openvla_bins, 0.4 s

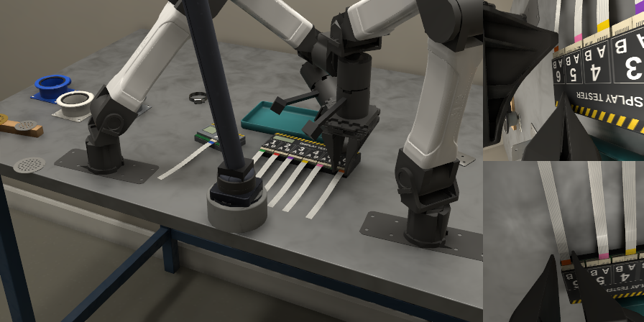R 176 11 1195, 4 85 52, -87 -23 44, 20. L 189 -25 1262, 43 81 -40, -23 53 82, 0. Camera 647, -2 -86 -50

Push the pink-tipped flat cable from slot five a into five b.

110 118 131 161 135 115 68 128 128 128 128 128 128 0
